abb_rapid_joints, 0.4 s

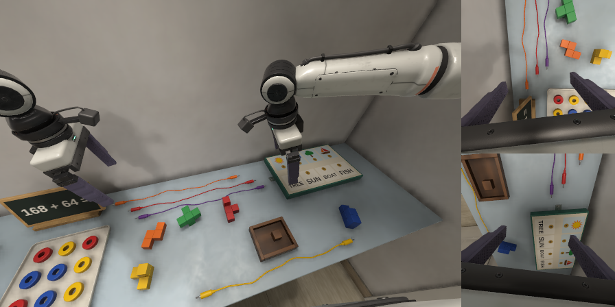R joints 112 35 -109 104 94 -95 -21, 459 -222 219, 7 -32 -95, 100 -5 9, 128. L joints 125 59 -124 108 104 -76 -31, 457 294 216, 10 -5 -99, -96 -27 -8, 128. Torso joints 355. Base. Camera 153 -11 568, 72 -9 -69, -13 -99 0
T_ROB_R: MoveAbsJ [111.6,34.6,-108.8,104.5,94.4,-95.3,-20.5], vmax, fine, tool0;
T_ROB_R: g_MoveTo 128.0;
T_ROB_L: MoveAbsJ [125.0,58.6,-124.1,108.1,104.1,-75.6,-31.0], vmax, fine, tool0;
T_ROB_L: g_MoveTo 128.0;
Set_torso [354.8];
Set_base [0.0,0.0,0.0];

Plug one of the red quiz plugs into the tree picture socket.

T_ROB_R: MoveAbsJ [111.7,34.9,-108.8,104.9,94.4,-95.2,-20.4], vmax, fine, tool0;
T_ROB_L: MoveAbsJ [125.2,58.5,-124.0,108.3,104.1,-75.7,-30.7], vmax, fine, tool0;
Set_base [35.9,1.6,3.3];
